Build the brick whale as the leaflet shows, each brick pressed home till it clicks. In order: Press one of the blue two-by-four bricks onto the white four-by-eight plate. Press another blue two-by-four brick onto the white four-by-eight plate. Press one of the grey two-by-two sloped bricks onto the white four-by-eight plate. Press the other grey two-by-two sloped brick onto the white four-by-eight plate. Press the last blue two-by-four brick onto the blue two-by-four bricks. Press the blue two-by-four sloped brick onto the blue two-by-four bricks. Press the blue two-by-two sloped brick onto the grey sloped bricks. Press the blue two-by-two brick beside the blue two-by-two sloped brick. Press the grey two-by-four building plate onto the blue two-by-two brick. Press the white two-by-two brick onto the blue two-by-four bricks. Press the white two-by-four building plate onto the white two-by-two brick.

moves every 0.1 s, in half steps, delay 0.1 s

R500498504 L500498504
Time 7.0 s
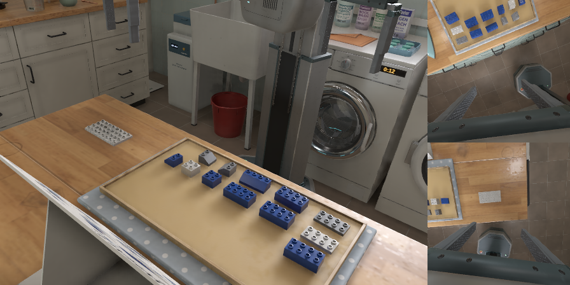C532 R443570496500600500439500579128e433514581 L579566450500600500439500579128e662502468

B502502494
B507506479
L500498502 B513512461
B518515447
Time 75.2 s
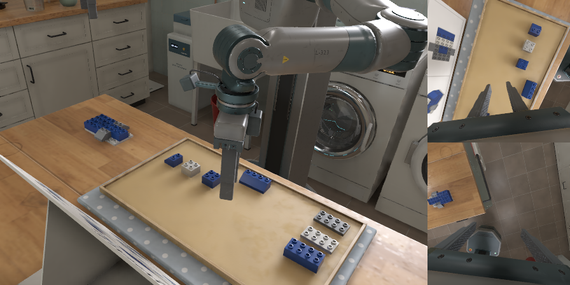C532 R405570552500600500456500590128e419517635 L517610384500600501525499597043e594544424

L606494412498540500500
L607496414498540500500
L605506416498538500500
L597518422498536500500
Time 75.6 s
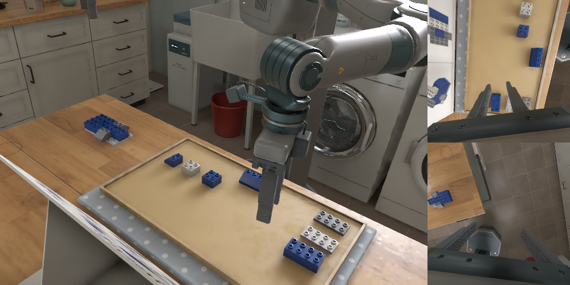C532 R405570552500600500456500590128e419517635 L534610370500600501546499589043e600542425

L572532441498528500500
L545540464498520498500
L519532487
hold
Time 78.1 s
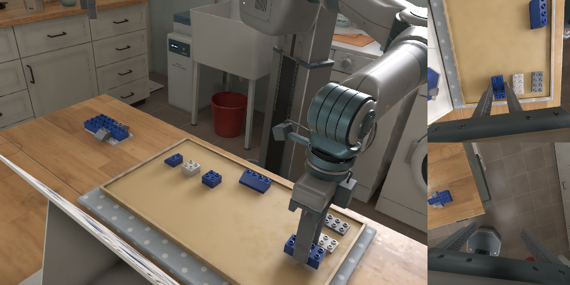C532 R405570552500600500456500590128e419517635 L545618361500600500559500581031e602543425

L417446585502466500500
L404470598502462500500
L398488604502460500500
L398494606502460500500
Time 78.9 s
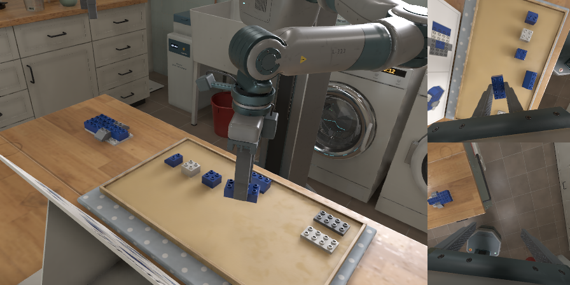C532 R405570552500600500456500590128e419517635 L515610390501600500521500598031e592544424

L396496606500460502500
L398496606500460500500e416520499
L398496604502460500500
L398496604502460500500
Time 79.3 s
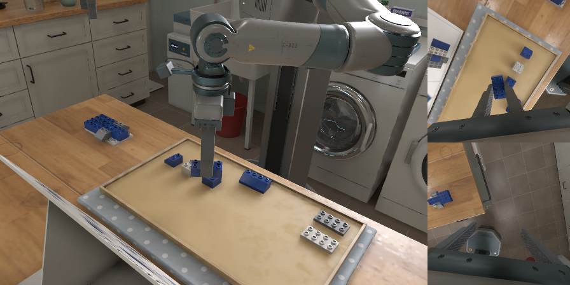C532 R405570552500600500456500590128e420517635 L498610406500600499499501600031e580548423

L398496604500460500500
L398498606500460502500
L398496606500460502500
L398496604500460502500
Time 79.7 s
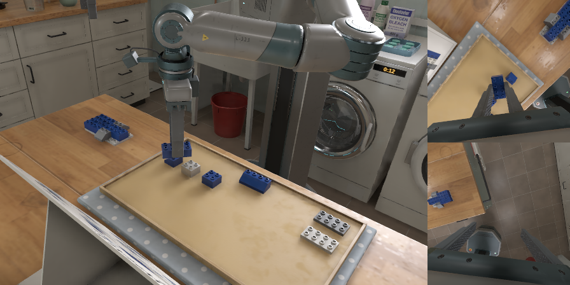C532 R405570552500600500456500590128e420517635 L481610423500600500476500597031e564552425

L398496604500460500500e385514529
L398496604500460500500
L396496604500460500500
L396496604500460502500
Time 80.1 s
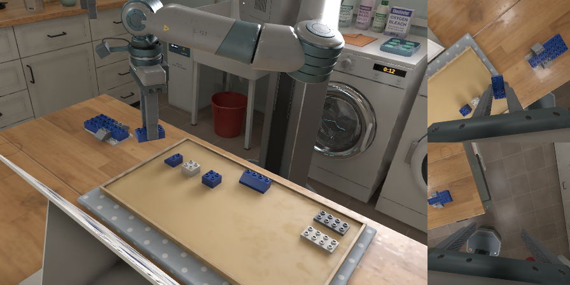C532 R405570552500600500456500590128e420517635 L464609439501600500455500589031e546554430

L398496604500460502500
L398498604500458502500
L398498604500460502500
L402510602500460502500
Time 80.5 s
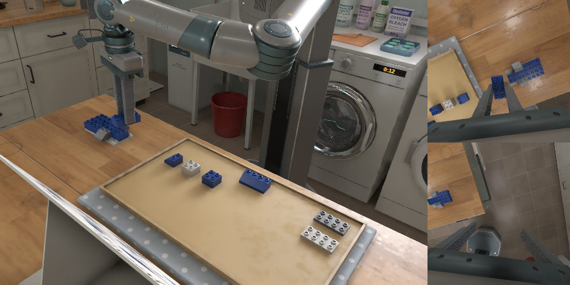C532 R405570552500600500456500590128e420517635 L447609455500600500436500577031e527556439

L406528598500464502500
L425546577500470502500e419520565
L454556550
L481550523
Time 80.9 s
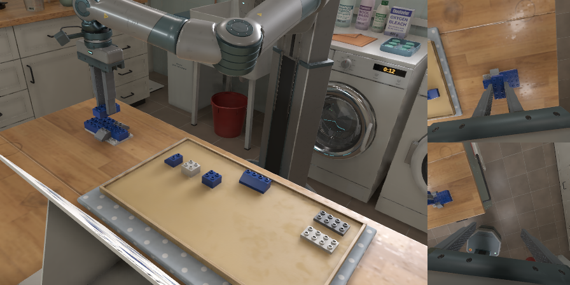C532 R404570552500600500456500590128e420517635 L432614470501600500422500563031e513559449

L498532506500498502500
hold
L502502500
hold
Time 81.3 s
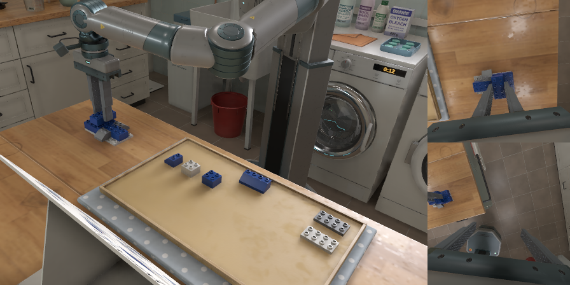C532 R405570552500600500456500590128e420517635 L431620471500600500421500561031e513561450

hold
hold
hold
hold
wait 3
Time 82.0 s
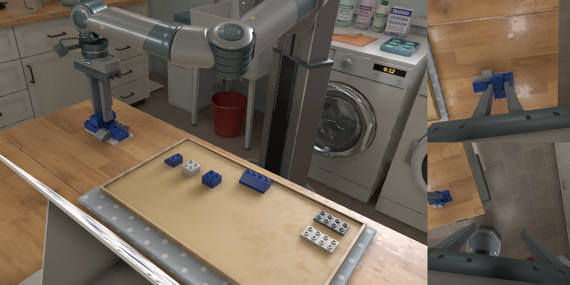C532 R405570552500600500456500590128e420517635 L431620471500600500421500561031e513561450

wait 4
L502500502
L504502502
L504504502
L502506502
L502506502
L502508502
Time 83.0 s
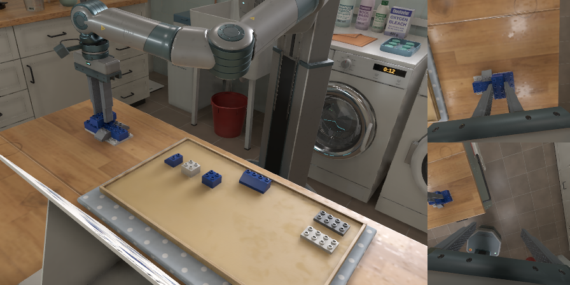C532 R405570552500600500456500590128e419517635 L431621471500600500421500561031e513562450

L502516502
L502524502
L502530502
L502534500
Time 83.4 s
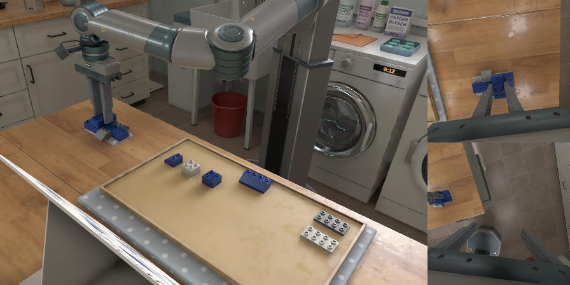C532 R405570552500600500456500590128e419517635 L431622471499600500421500561031e513563450

L502534500500500498500
L502526500
L502508502
L502496502
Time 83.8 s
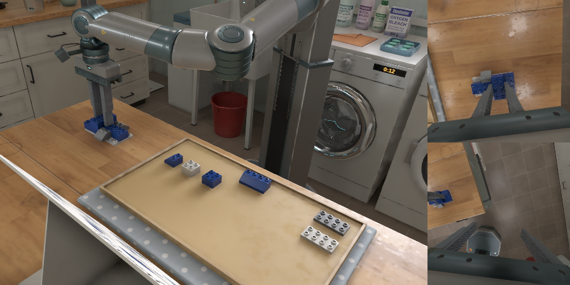C532 R405570552500600500456500590128e419517635 L431623471500600500421500561031e513563450

L502492502
hold
L504492502
hold
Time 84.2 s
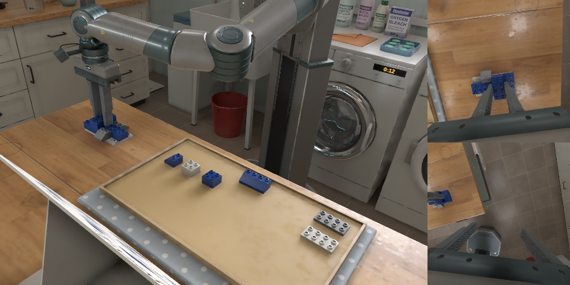C532 R404570552500600500456500590128e419517635 L431623471500600500421500561031e513563450

hold
hold
hold
hold
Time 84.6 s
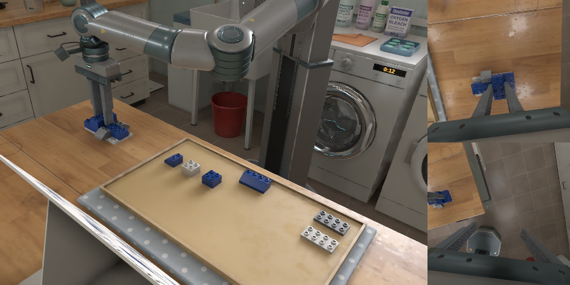C532 R405570552500600500456500590128e420516635 L431622471500600500421500561031e513563450

L502498500
hold
hold
L502498500500500500512
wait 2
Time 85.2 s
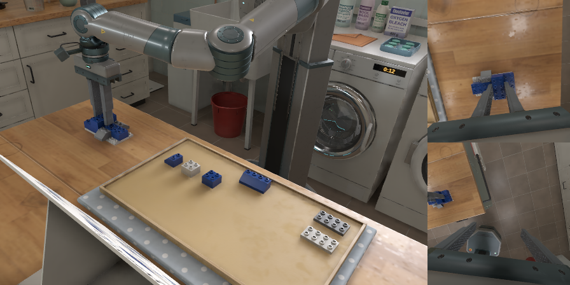C532 R405570552500600500456500590128e420517635 L431622471500600500421500561043e513563450

hold
L504488500
L506466500
L522446489
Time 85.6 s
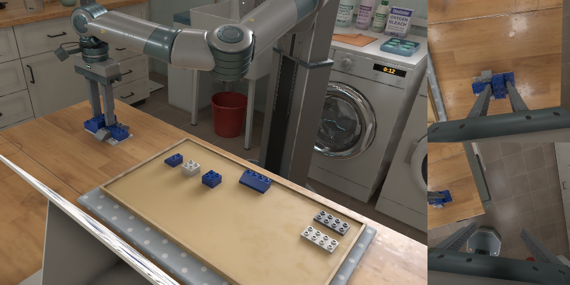C532 R405570552500600500456500590128e420517635 L431621471500600500421500561043e513562450

L551434472
L582440451
L605458434e591484432
L619478427500500500533e605490432
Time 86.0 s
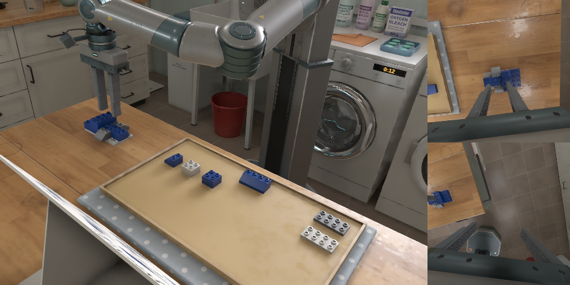C532 R405570552500600500456500590128e419517635 L441612465500600499421500561043e523559442

L623490425e613492435
L625494425
L625496427
L625496427502498498500
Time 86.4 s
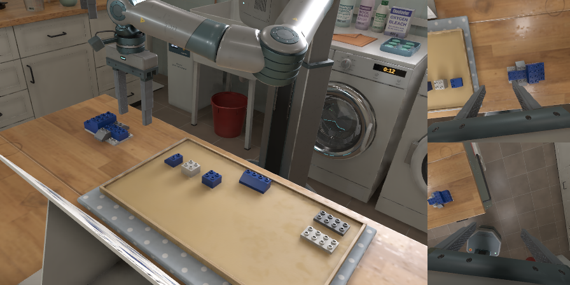C532 R405570552500600500456500590128e420517635 L461611453499600499421500561076e543558432

L623496427
L623496425
L623496427
L623496427
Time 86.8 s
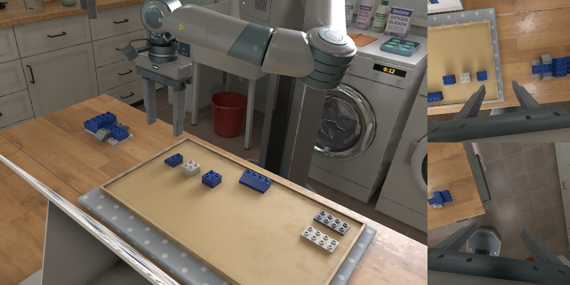C532 R405570552500600500456500590128e419517635 L481610440499600500420500560076e564555426

L623494427
L623496427
L623494425
L623496425
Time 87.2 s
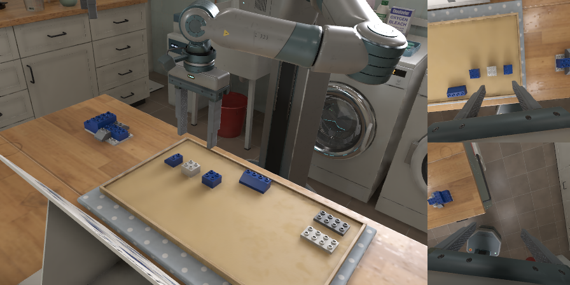C532 R405570552500600500456500590128e419517635 L501610428499600500420499560076e586550424

L623496427
L621500427
L619510429
L600524440
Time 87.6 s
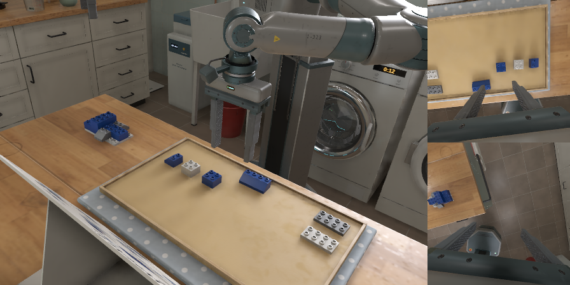C532 R405570552500600500456500590128e419517635 L520611416500600500420500560076e606542426

L568538459
L535538481
L514526493
hold
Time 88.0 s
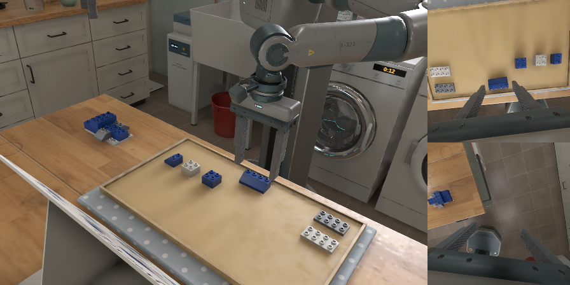C532 R405570552500600500456500590128e419517635 L529616411500600501420500560076e612539428

hold
hold
L502498504500498500500
hold
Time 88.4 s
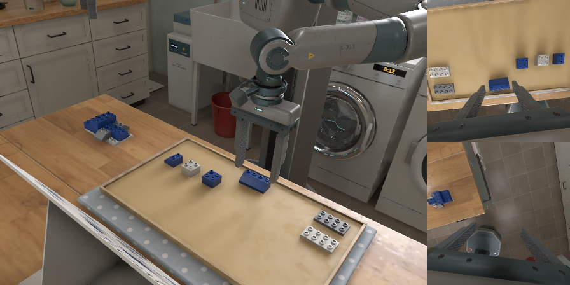C532 R405570552500600500456500590128e419517635 L529617411500600500420500560076e613539428

L500506502
L500520502
L500532502
L500538504
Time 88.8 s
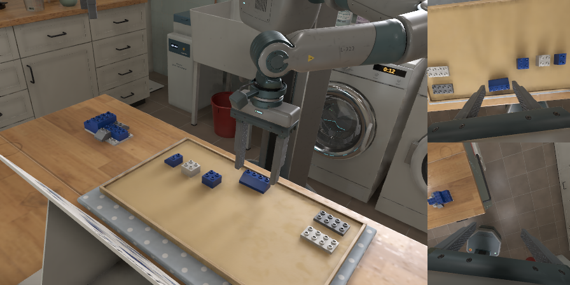C532 R405570552500600500456500590128e419517635 L529620411500600501420500560076e612540428

L500530504
hold
L502506502
hold
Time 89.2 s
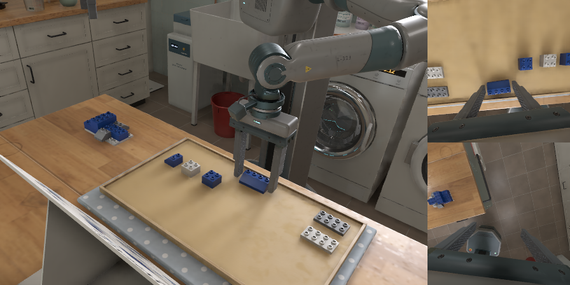C532 R405570552500600500456500590128e419517635 L529624411500600501420500560076e612541428

L502498502498500500474
hold
hold
hold
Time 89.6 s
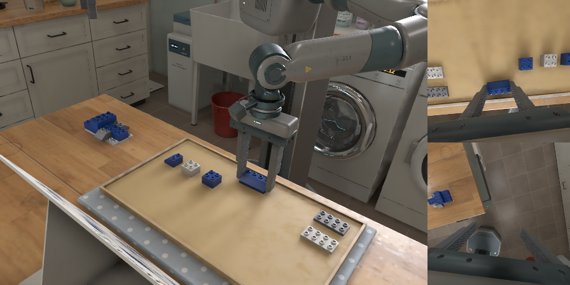C532 R405570552500600500456500590128e419517635 L529624411500600500420500560063e612541428

L500486502
L500464504
L486440511500506500500
L465424525500518500500
L436428545500532500500e441514484
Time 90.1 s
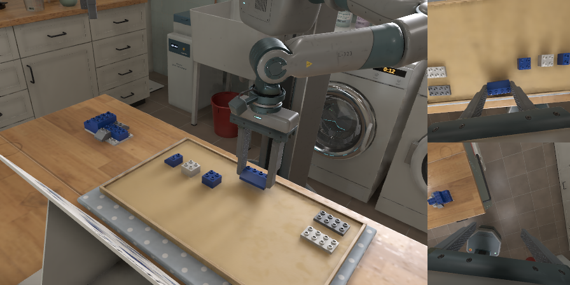C532 R405570552500600500456500590128e419517635 L528618411500600500420500561063e611540428

L412448560500542500500e415528481
L397470568500546500500
L391486572500548498500
L391494574500548500500
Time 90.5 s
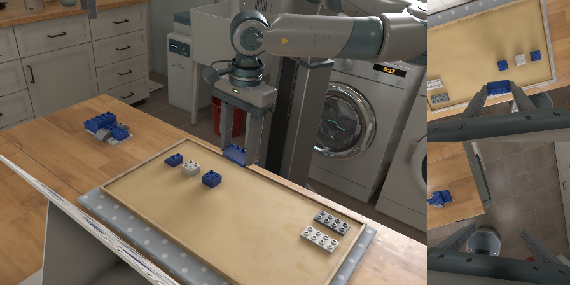C532 R405570552500600500456500590128e419517635 L514611420500600500436500577063e597545425

L391496572500548500500
L391496574500548500500
L389496575500548500500
L389496575500548502500
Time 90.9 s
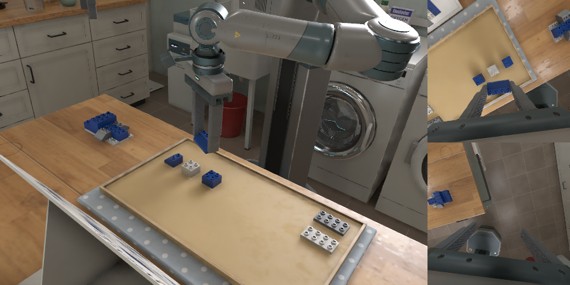C532 R405570552500600500456500590128e419517635 L496610431501600500459500591063e578552424

L389498575500548502500
L389496573498548502500
L389496573498548500500e371512527
L389496573498548500500
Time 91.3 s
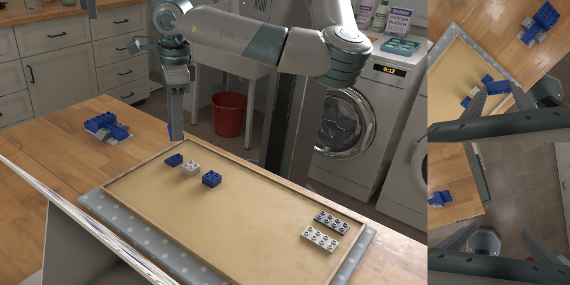C532 R405570552500600500456500590128e420517635 L478610443500600500485500599063e558556427

L391496574500548500500
L389496575500548502500
L391496572500548502500
L389496573500548502500
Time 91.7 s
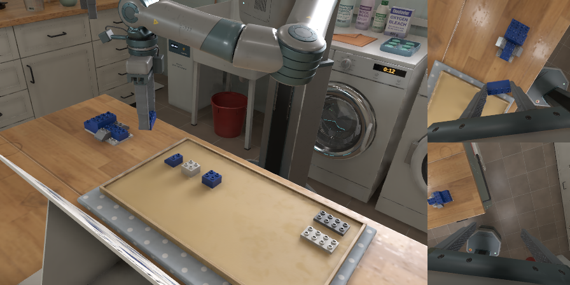C532 R405570552500600500456500590128e420517635 L460610454501600500512500599063e538556433

L391496572498548502500
L389496573498548502500
L391498572498548502500
L393508572500546502500
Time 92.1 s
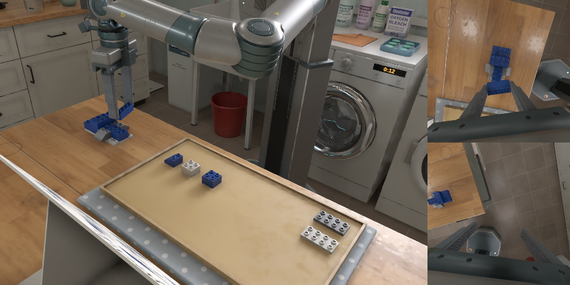C532 R405570552500600500456500590128e420517635 L441610465501600500539500592063e520556443

L401528568500544502500
L420546553500534502500
L449556534
L479550515e479516525
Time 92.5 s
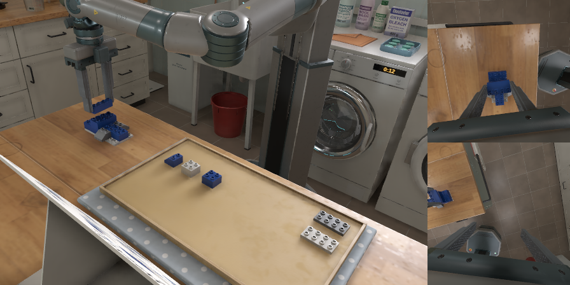C532 R404570552500600500456500590128e419517635 L426614475501600500559499581063e507557454

L496532504
hold
hold
hold
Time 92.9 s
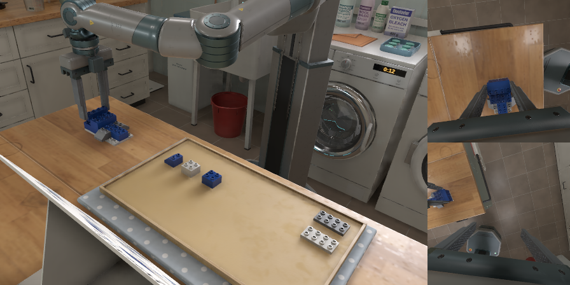C532 R405570552500600500456500590128e419516635 L424620476500600500560500580063e507558454

L500498502500502500500
hold
L502498500
hold
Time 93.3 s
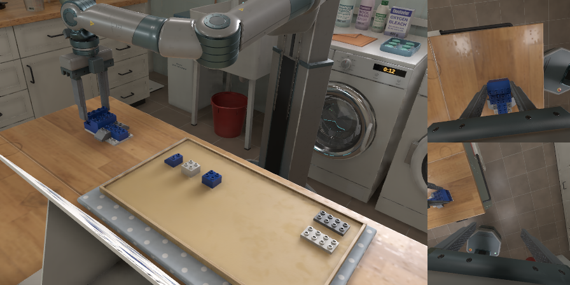C532 R404570552500600500456500590128e420517635 L424620477500600500561500579063e506558455

hold
hold
L502498502
hold
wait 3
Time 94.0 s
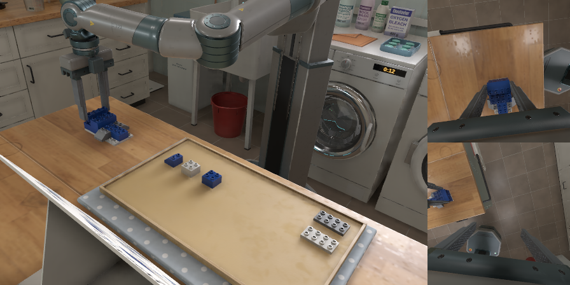C532 R405570552500600500456500590128e419516635 L424620476500600500561500579063e506558454

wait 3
L504500498
L506502496500498500500
L506504496
L506506498
L504506500
L504508500
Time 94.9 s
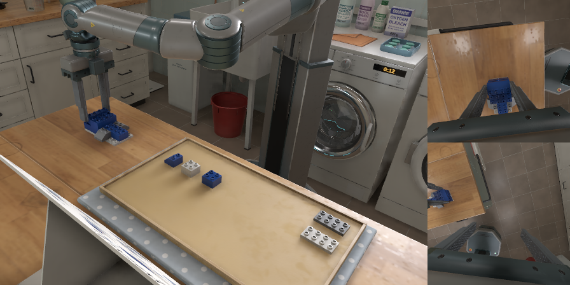C532 R405570552500600500456500590128e419516635 L424621476500600500560500580063e507559454

L502516500
L502524500
L502530500
L502534500
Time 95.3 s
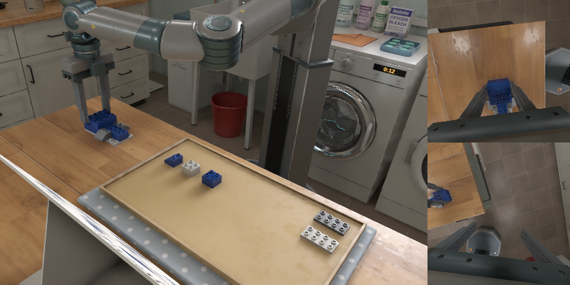C532 R405570553500600500456500590128e419516635 L424622476500600500560500580063e507559454

L502532500
L502524500
L502512500
L502500500
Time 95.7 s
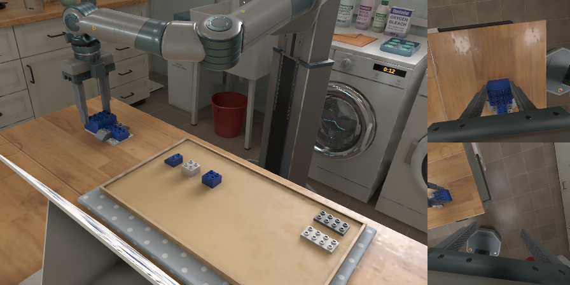C532 R405570553500600500456500590128e419517635 L424623476500600500560500580063e507560455

L502496500
hold
hold
hold
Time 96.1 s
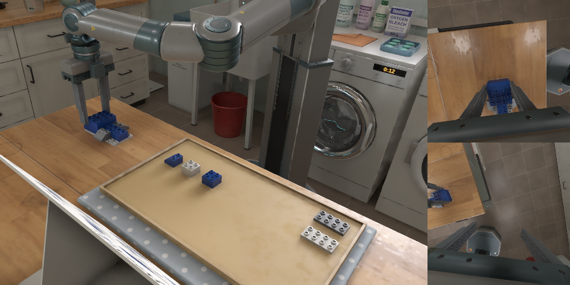C532 R404570552500600500456500590128e419517635 L424623476500600500560500580063e507560454

hold
hold
hold
L502498502500500500512
